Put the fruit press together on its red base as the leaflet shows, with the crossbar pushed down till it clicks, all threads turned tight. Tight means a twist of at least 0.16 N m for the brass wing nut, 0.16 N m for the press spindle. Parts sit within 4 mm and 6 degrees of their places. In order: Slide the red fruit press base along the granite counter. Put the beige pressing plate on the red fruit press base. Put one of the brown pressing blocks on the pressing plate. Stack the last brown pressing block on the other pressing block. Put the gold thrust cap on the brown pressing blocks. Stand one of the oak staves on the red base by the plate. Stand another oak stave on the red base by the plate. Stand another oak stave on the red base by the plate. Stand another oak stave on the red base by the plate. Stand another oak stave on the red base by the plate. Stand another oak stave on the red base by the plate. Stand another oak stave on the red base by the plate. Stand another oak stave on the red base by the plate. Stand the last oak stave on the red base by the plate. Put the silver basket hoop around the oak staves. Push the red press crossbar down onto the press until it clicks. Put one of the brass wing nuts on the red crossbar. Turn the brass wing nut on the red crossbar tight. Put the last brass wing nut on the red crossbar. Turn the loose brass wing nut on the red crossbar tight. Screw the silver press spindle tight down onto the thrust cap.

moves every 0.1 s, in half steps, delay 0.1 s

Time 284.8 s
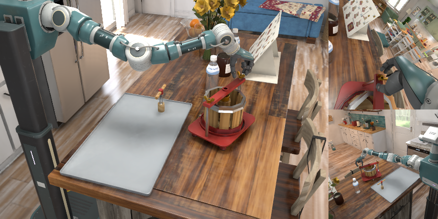C534 R576671566503600499590498544038t515520624i524573625m507573626r490540562l479539556e473636542

R490498470509500492500m499500500r500500502l500500502
R490498457508500493500r500500502
R487498455r500500502l500500502
R474500468500502500500
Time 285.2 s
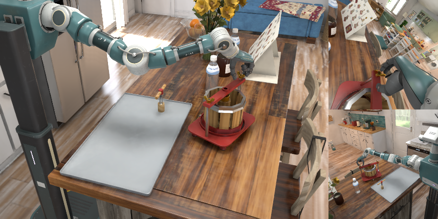C534 R576670559507600505590491543038t515520624i524573625m506573626r490540565l478539559e470640540

R461500483r500500501l501500501
R448500506
R445500529i499494500
R460498553i500493500
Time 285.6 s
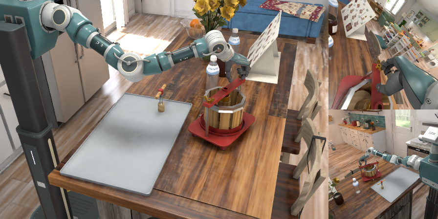C534 R568671557508600504590491542040t515520624i523576625m506573626r490540566l479539560e463648535

R482498567i500496500e504498505
R513500555i500499500
R534502531502500501500i500501500m501501500
R543502503502502501500i500502500m501503500
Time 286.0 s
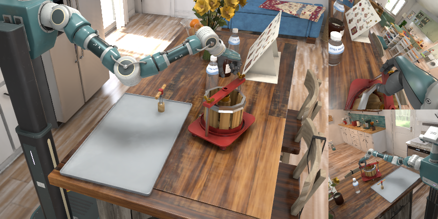C534 R567670568508600504590491542036t515520624i523571625m506571625r490540566l479539560e466646537

R542502482
R533500460m501505501
R520498445498502499500i500501500
R498498446m500502501
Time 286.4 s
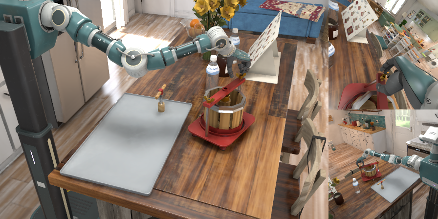C534 R575671564507600504590492542039t515520624i523573625m507575625r490540566l479539560e471640541

R476498459m499500500
R460498477m499499500
R451498495500502500500i499495499m499498499
R448498526
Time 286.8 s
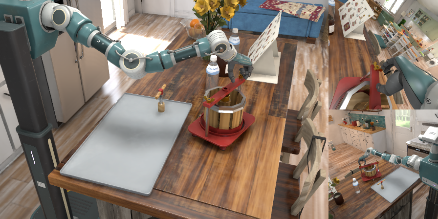C534 R571671556507600504591492541041t515520624i524578626m507575626r490540566l479539560e465646536

R454498553i500493499m500499500e481522488
R479498564e502502501
R507500560
R531500539502500501500i500501500
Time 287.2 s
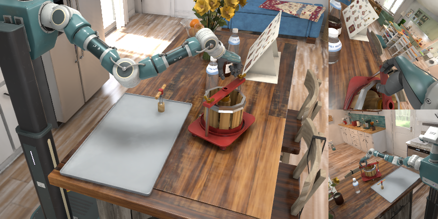C534 R564671565508600504591492540036t515520624i523571625m506572625r490540566l479539560e464648535

R542502512i500502501
R542502484500502500500
R535502464m500504501
R522498449m500504501
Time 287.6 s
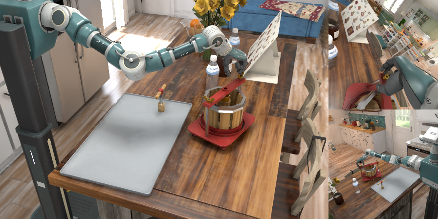C534 R573671567507600504592492539037t515520624i523573626m507571625r490540566l479539560e470642540

R504498442
R481498455
R462500474m500499500
R451498495500502500500m500498499
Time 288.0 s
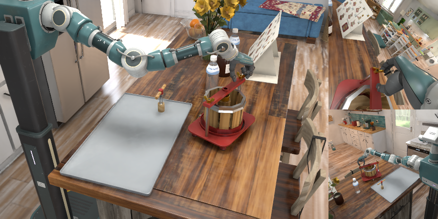C534 R574671557507600504592492539041t515520624i524577626m507575626r490540566l479539560e467644537

R448498516i499494499
R456498544i500493499m500499500e481518488
R470498565500500500500i501495499
R500500563
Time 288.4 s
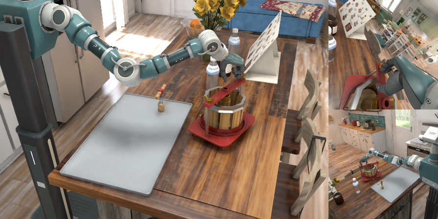C534 R564671562507600504592492538038t515520624i523572625m507574625r490540566l479539560e462649534

R527502543i500501500
R541502516i500502500
R542502492500502500500
R535500467
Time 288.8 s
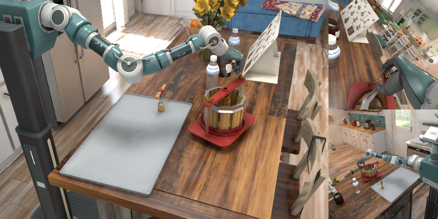C534 R572671568507600504592492537037t515520624i524572625m507571625r490540566l479539560e468644539

R527498448m500504500
R508498443
R486498452m499501500
R466498469498502499500m499499500
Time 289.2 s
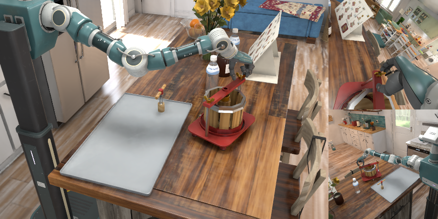C534 R575672559507600505592492537040t515520624i524575625m507575625r490540566l479539560e469642539

R455498486i499497500m499498500
R448498513i499495500m500498500
R450498540i499493500
R470498560502500501500e494508498
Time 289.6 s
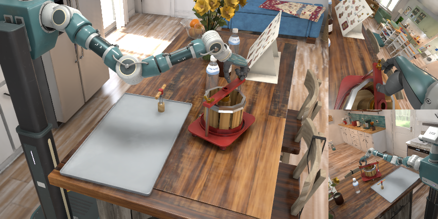C534 R567671558508600503593491536039t515520624i523575626m506574625r490540566l479539560e462650534

R495500566i500497500
R522500547i500501500
R539502522
R542502494500502500500i501502500m501503501
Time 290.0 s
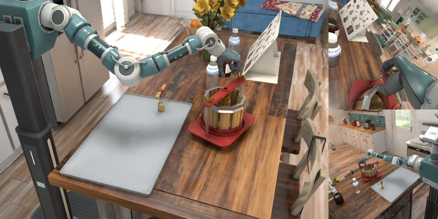C534 R567671569508600504593492536036t515520624i523571625m506570625r490540566l479539560e466646538

R537502475m500504501
R526500462m500505501
R516498462
R507498490496502505500m499502500
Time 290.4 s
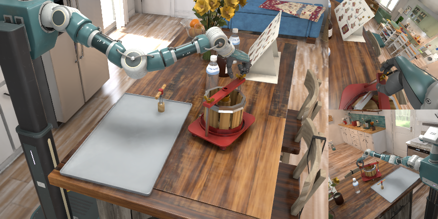C534 R575672564507600504593492535039t515520624i524573625m507575626r490540566l479539560e470642540

R503494522496502509500
R499494527497500508500m500499500
Rm500498500
hold
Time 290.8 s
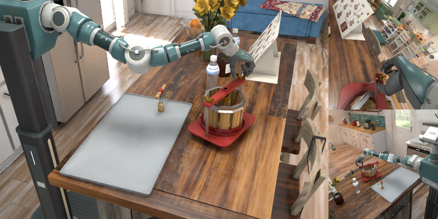C534 R577672566502600502594497535039t515520624i524573625m506575626r490540566l479539560e473637543

hold
hold
hold
hold
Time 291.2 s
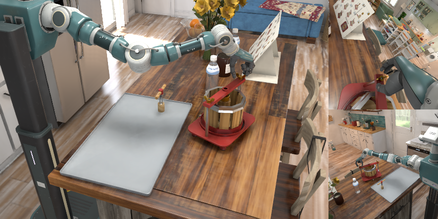C534 R577672566502600502594497535038t515520624i524573625m506574626r490540566l479539560e473637543

R497498500
hold
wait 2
R494498501500502500500t500504500i500494500m500495500
R496498499500504500500
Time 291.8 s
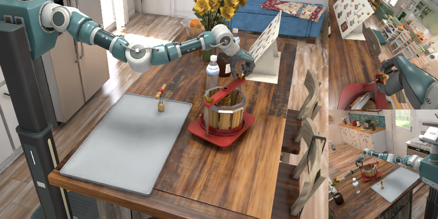C534 R577672566502600502594497535038t515520624i524573625m506574626r490540566l479539560e473637543

R497500500500506500500t500504500m500495500
R497498500501506498500t500504500i500497500m500495500
R496496502501506498500t500504500
R494498501500508500500t500504500
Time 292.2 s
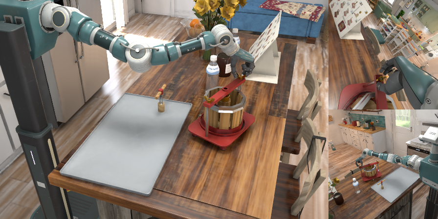C534 R577672566503600502595497531027t515525624i524566626m506567626r490540566l479539560e473637543

R494498501500516500500t500504499i499497499m500497499l500500499
R494498501500524500500t500501500i500499500m500499500l500500499
R496498502500528500500l500499500
R496498502500532500500m500501500l500500501
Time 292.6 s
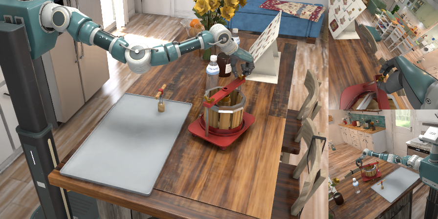C534 R577672566503600501599497517022t514528624i524564625m506565625r490540566l479539559e472638542

R499498502501532506500
R500500500502532511500
R500498500501534508500t503502500e513466515
R497498500500534503500l500500499
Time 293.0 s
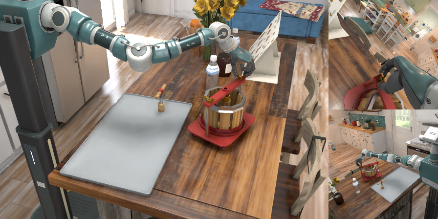C534 R578672566498600501600502492024t512526624i524565626m506566625r490540566l479539560e475634545

R496498499500532500500t505503500
R496500499500532500500t506504500
R494500501500534500500
R494500501500532500500t508505500
